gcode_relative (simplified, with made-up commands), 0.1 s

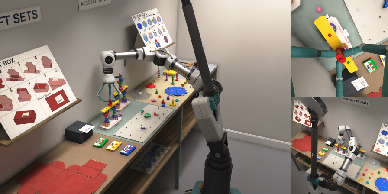R 696 47 127, -5 8 -100, -44 90 9, 16, tips 0 -14 167, 13 7 167, -13 7 167. Camera -229 1682 1002, 35 -84 -40, -92 -39 0

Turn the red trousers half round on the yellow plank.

G91 G1 X0.0 Y0.0 Z0.0 A0.0 B0.0 C0.0 S14.5
M100 (thumb) 0.0 -1.0 1.0
M100 (index) 2.0 1.0 2.0
M100 (middle) -3.0 1.0 2.9
